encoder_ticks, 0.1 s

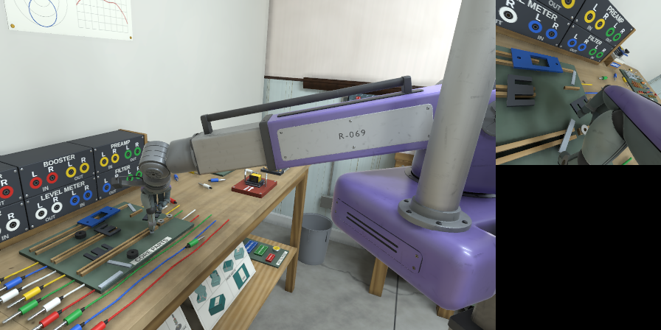R joints -57 75 124 -37 -60 74, 482 500 44, 0 0 -100, 100 -5 0, 36, tips 15 10 122, 16 85 123, 6 36 87, -9 31 79, -18 32 70. Torso joints 701. Base. Camera -312 568 466, 87 -37 -32, -38 -92 5
1402,2902,124,1629,1368,2893,36,15,10,122,16,85,123,6,36,87,-9,31,79,-18,32,70,701,0,0,2048

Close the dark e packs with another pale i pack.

1405,2889,126,1628,1389,2884,36,15,9,122,16,85,123,6,36,87,-9,31,78,-18,33,71,701,0,0,2048
